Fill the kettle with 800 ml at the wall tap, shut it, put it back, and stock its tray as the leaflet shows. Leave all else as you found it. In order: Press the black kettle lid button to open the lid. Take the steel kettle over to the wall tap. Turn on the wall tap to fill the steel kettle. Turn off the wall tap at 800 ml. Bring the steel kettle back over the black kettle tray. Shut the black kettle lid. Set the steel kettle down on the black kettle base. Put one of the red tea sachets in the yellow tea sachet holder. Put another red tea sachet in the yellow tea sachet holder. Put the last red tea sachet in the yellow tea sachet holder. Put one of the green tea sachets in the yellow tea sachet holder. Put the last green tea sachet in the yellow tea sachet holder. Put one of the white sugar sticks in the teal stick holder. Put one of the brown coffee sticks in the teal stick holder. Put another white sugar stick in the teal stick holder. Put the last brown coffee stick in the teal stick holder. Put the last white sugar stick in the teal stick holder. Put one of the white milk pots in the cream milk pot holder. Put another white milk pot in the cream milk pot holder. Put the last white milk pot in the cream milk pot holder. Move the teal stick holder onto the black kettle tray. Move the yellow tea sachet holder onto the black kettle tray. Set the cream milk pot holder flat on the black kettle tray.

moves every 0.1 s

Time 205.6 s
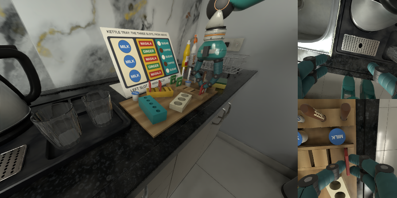C530 R557535340504600495564493423003t500489646i512509647m488510647e612449306 L416498251498600501567500574070t500544646i512458647m488458647e400420180 E462530

Rt500501499i500498499m500499499
R500498500t500504498i500496498m500497499
R499488500500498500500t500508496i500494497m500495498
R496476501500494500500t500510496i500493497m500494498
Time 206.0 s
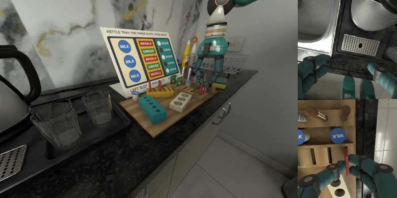C530 R556531340505600495565493425001t500490646i512508647m488509647e613448305 L416498251498600501567500574070t500544646i512458647m488458647e399420180 E462530

R483474503500483500500
R467477506500472500500i500493497m500494497e481504518
R455485509500464500500
R450492511500460500500
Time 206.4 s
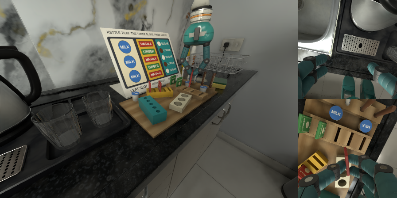C530 R541523343506600497592493461001t500491645i512508647m488509646e606450311 L416498251498600501567500574070t500544646i512458647m488458647e400420180 E462530

R451500509500461499500
R456503508500464500500
R470506505500474501500
R486509503500485500500
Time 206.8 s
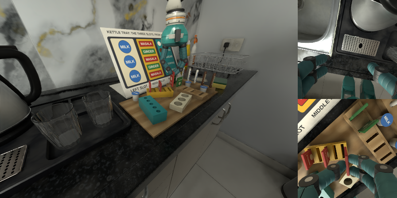C530 R525524346507600500600493506001t500491645i512508647m488509646e591456320 L416498251498600501567500574070t500544646i512458647m488458647e400420180 E462530

R495508501500492500500
R497504501500496500500
hold
hold
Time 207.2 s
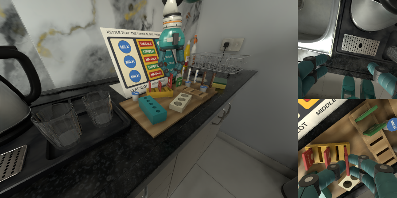C530 R524526347508600500599492512001t500491645i512508647m488509646e589458321 L416498251498600501567500574070t500544646i512458647m488458647e400420180 E462530

hold
R500502499500502501500
R500505498500504500500
R500506499500503500500
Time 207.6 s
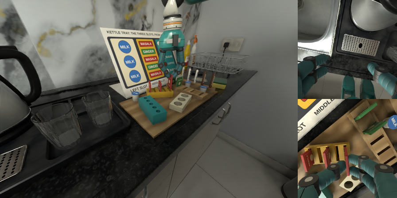C530 R524527346507600500599493509001t500491645i512508647m488509646e589458321 L416498251498600501567500574070t500544646i512458647m488458647e400420180 E462530

R500507500
R500508500500501500500
R500510499
R500510500
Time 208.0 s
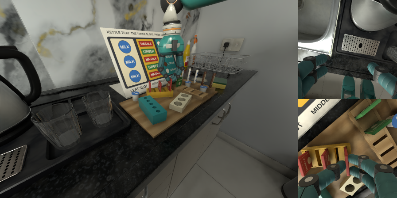C530 R524531346507600500599493507001t500491645i512508647m488509646e589459322 L416498251498600501567500574070t500544646i512458647m488458647e400420180 E462530

R500510500
R500507500
R501503500
R501501500
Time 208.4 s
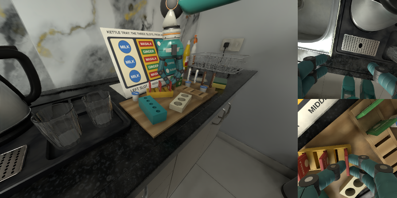C530 R524533346507600500599493508001t500491645i512508647m488509646e589461322 L416498251498600501567500574070t500544646i512458647m488458647e400420180 E462530

hold
hold
R500501500t500507497i500494497m500496498
Rt500502499i500498499m500498499
Rt500499500i500501500m500501500
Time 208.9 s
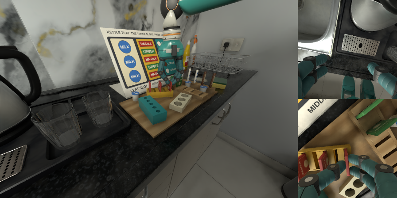C530 R524534346507600500599493508002t500490646i512509647m488510646e589461322 L416498251498600501567500574070t500544646i512458647m488458647e400420180 E462530

Rt500498500i500502500m500502500
Rt500497500i500503500m500503500
R500499500t500496500i500504500m500504500
R500492500500502500500t500488500i500512500m500512500
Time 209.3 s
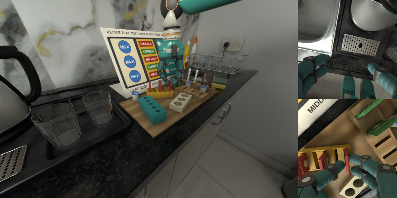C530 R524533346507600500599493507010t500486646i512513647m488514646e589461322 L416498251498600501567500574070t500544646i512458647m488458647e400420180 E462530

R501484503500505500500i500512500m500510500
R505483514500517500500i500509500
R509486526500530500500e498493500
R513490536500538500500
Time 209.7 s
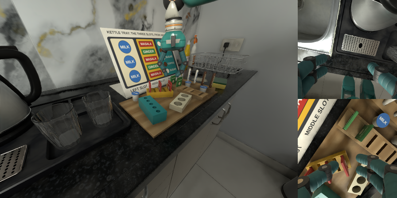C530 R527526354507600497596493475029t500476646i512523647m488522646e589458322 L416498251498600501567500574070t500544646i512458647m488458647e400420180 E462530

R514493540501541500500
R513498536501539500500
R511501530501535500500
R507506518500523499500
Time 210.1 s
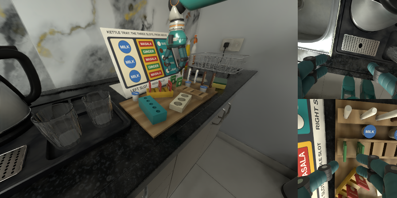C530 R532526369504600494568493427029t500476646i512523647m488523646e586459323 L416498251498600501567500574070t500544646i512458647m488458647e400420180 E462530

R503509507500510499500
R501508502501504500500
R500505501
hold
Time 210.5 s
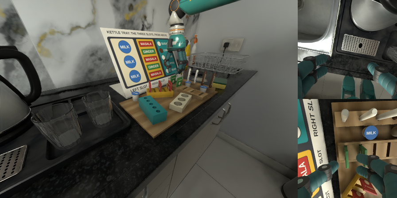C530 R532529370504600494564493423029t500476646i512523647m488523646e585461323 L416498251498600501567500574070t500544646i512458647m488458647e400420180 E462530

R500500500500500500500
hold
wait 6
R500505499t500505500i500494500m500496501
R500510499
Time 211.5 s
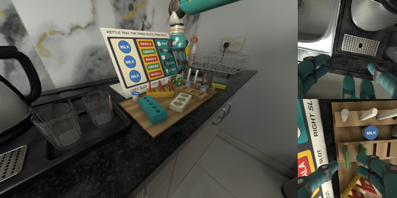C530 R533530370504600495564493423028t500477646i512522647m488522647e585461323 L416498251498600501567500574070t500544646i512458647m488458647e400420180 E462530

R500513499t500505500i500494500m500495500
R500511499t500505500i500494500m500494500
R500508500t500505500i500494500m500494500
R500505500t500505500i500494500m500494500
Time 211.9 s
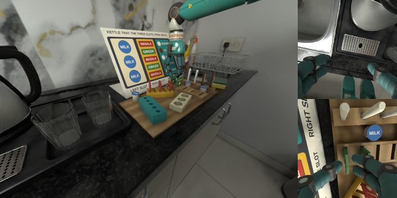C530 R532534369504600494564493423014t500484646i512515647m488516647e585463323 L416498251498600501567500574070t500544646i512458647m488458647e400420180 E462530

Rt500505500i500494500m500494500
Rt500505500i500494500m500494500
R500500500t500505500i500494500m500494500
Rt500501499i500494499m500494499
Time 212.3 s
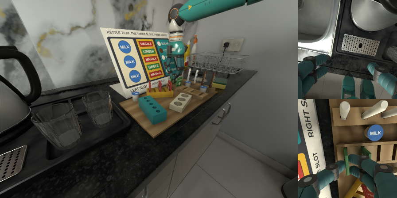C530 R532535369504600494564493423003t500489646i512509648m488510648e585463323 L416498251498600501567500574070t500544646i512458647m488458647e400420180 E462530

Rt500503498i500497498m500497498
R500498500t500507496i500495497m500496497
R499485500500499500500t500511495i500495497m500495497
R498470499500496500500t500510496i500494497
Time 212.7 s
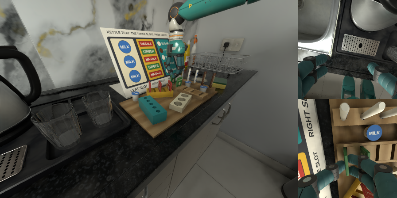C530 R532532369504600494564493423001t500489645i512507647m488508646e585462323 L416498251498600501567500574070t500544646i512458647m488458647e400420180 E462530

R492461492500487500500
R485460484500479500500t500508497m500494498
R476466476500473499500
R470476470500469499500e490489502
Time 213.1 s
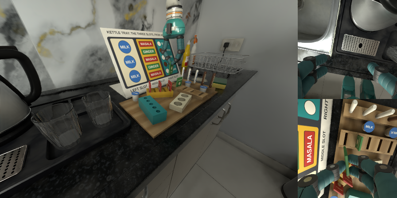C530 R526516363506600497583493445001t500490645i512508647m488508647e584456323 L416498251498600501567500574070t500544646i512458647m488458647e400420180 E462530

R466489466499468500500e487493503
R466501465499468500500
R469516469500470500500
R475527475499473500500
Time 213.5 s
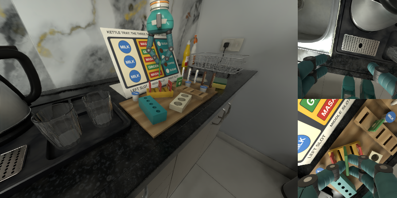C530 R511516348507600500599493490001t500490645i512508647m488508647e578456325 L416498251498600501567500574070t500544646i512458647m488458647e400420180 E462530

R486527486499481500500
R495520495500489501500
R500513498500494501500
R500507499
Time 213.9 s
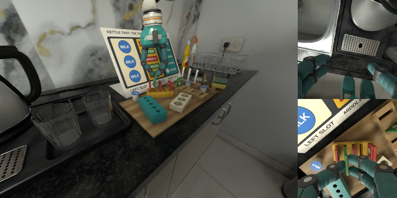C530 R508525344507600501599493511001t500490645i512508647m488508647e576460325 L416498251498600501567500574070t500544646i512458647m488458647e400420180 E462530

R500503500
R500501501500500500500
hold
hold
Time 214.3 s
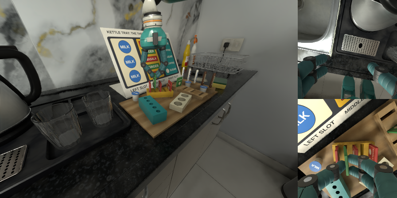C530 R508526344507600501599493512001t500490645i512508647m488508647e576460325 L416498251498600501567500574070t500544646i512458647m488458647e400420180 E462530

R501502499500502500500
R501505499500504499500
R501507500
R500507500499501500500
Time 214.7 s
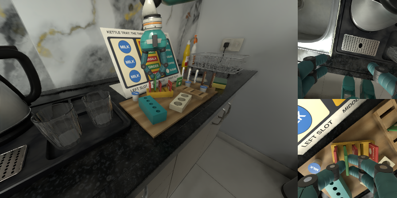C530 R508528344508600501599492508001t500490645i512508647m488508647e575461326 L416498251498600501567500574070t500544646i512458647m488458647e400420180 E462530

R500507500
R500507500
R500506500
hold
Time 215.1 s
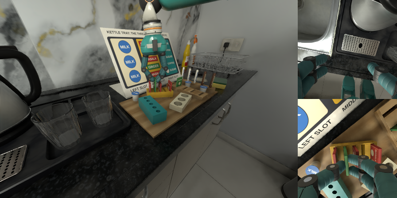C530 R508530344507600500599493508001t500490645i512508647m488508647e575462326 L416498251498600501567500574070t500544646i512458647m488458647e400420180 E462530

R500501500
hold
hold
R500501500t500506497i500495498m500495498
Rt500502499i500498499m500498499
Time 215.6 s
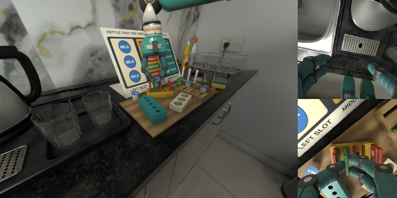C530 R508531344507600500599493508001t500490645i512508647m488508647e575463326 L416498251498600501567500574070t500544646i512458647m488458647e400420180 E462530

Rt500499500i500501500m500501500
Rt500498500i500502500m500502500
Rt500497500i500503500m500504500
R500499500500501500500t500496500i500504500m500504500
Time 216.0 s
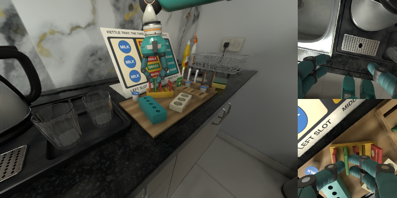C530 R508531344507600500599493508007t500487645i512510647m488511647e575463326 L416498251498600501567500574070t500544646i512458647m488458647e400420180 E462530

R501491500501503500500t500488500i500513500m500512500
R506484503501507500500t500490500m500511500
R520485512500518500500
R535490522500529500500
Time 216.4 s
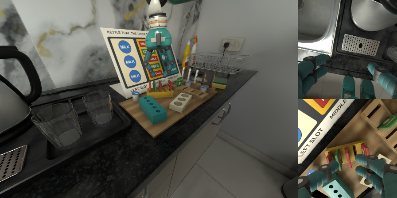C530 R514525348507600499599493488028t500476645i512522647m488522647e579460325 L416498251499600501567500574070t500544646i512458647m488458647e400420180 E462530

R544495526500536500500
R546498528500539500500
R544501526500538500500
R538504522500534500500
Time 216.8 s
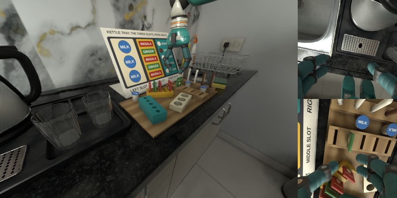C530 R532525358506600495580493441029t500476645i512523647m488523647e591458321 L416498251499600501567500574070t500544646i512458647m488458647e400420180 E462530

R524508514500523500500
R511510507501512500500
R503508502501505500500
R501505500500502499500
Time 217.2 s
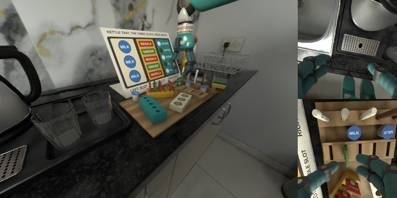C530 R538529362504600495564493423029t500476645i512523647m488523647e594458320 L416498251499600501567500574070t500544646i512458647m488458647e400420180 E462530

hold
R500501501500500500500
Re499495500
R500500500
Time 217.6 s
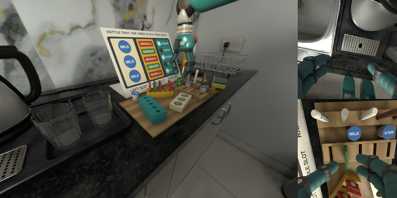C530 R538529362505600494563493423029t500476645i512523647m488523647e593458320 L416498251498600501567500574070t500544646i512458647m488458647e400420180 E462530

hold
Rt500504500i500495500m500495500
R500505499
R500510499t500504500i500495500m500495500
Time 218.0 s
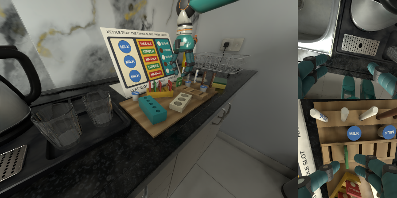C530 R538530362505600494563493423022t500479645i512519647m488519647e593457320 L416498251498600501567500574070t500544646i512458647m488458647e400420180 E462530

R500512499t500504500i500495500m500495500
R500510500t500504500i500495500m500495500
R500508500t500504500i500495500m500495500
R500505500t500504500i500495500m500494500
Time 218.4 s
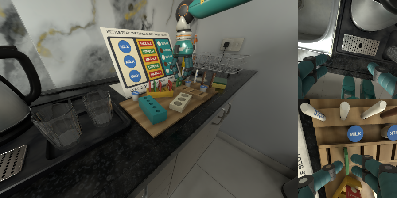C530 R538534362505600494563493423012t500484645i512513647m488514647e593459320 L416498251498600501567500574070t500544646i512458647m488458647e400420180 E462530

Rt500504500i500495500m500494500
Rt500504500i500494500m500494500
Rt500504501i500494500m500494500
Rt500504501i500494500m500495500
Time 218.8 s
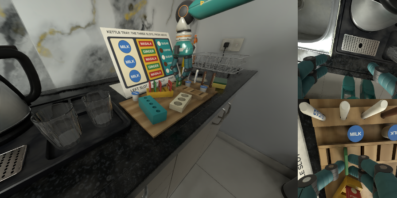C530 R538535362505600494563493423003t500487646i512508647m488508647e593459320 L416498251498600501567500574070t500544646i512458647m488458647e400420180 E462530

Rt500502499i500498499m500498499
R500499500t500506496i500496497m500496497
R500489500500499500500t500509495i500494496m500494496
R498476499500497500500t500508496
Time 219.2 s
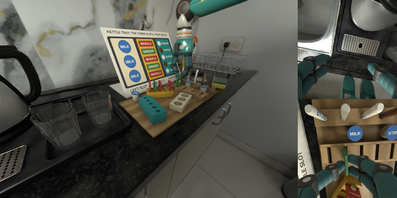C530 R538532362505600495564493423001t500489645i512507646m488507646e593459320 L415498251498600501567500574070t500544646i512458647m488458647e400420180 E462530

R492467493500488500500t500508497m500494498
R484463487500479500500
R477465481500473500500
R472472477500469500500
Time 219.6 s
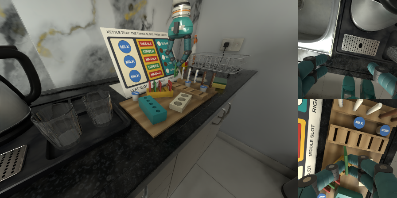C530 R532517357505600497583493444001t500489645i512507646m488507647e592454320 L416498251498600501567500574070t500544646i512458647m488458647e400420180 E462530

R471484476500467500500
R472497477499467499500
R478514482499469499500
R485527488500473500500
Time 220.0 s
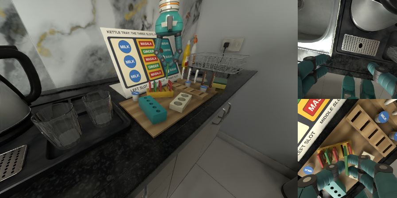C530 R520517346508600500600492496001t500489645i512507646m488507647e586455322 L415498251498600501567500574070t500544646i512458647m488458647e400420180 E462530

R493527493499481501500
R498519497499489501500
R500511500500495500500
R500507500500498500500
